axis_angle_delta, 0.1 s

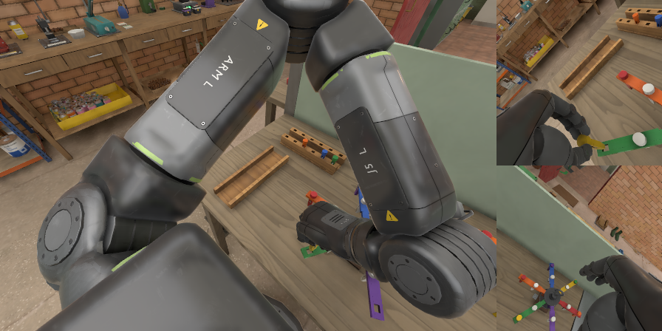R 415 -287 510, 0 0 -100, 100 0 0, 96, tips 15 -12 123, 21 106 124, 4 106 125, -13 107 122, -28 104 102. L 262 68 187, 1 0 -100, -24 -97 0, 10, tips 15 -34 124, 23 -57 125, 7 -60 126, -10 -43 56, -22 -42 51. Base. Head 45 48. Camera 58 53 588, 45 47 -75, 71 -71 -2

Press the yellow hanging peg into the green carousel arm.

right position: 0.0 0.0 0.0
left position: -0.1 -0.1 -0.3; rotation: -0.74 0.62 -0.27 0.3; gripper: 0.0; thumb: 0.0 -1.3 -0.4; index: 0.0 0.6 -0.2; middle: 0.0 0.8 -0.4; ring: 0.0 0.0 0.0; little: 0.1 0.1 0.0
base: 0.0 0.0 0.0
head: -0.1 0.0
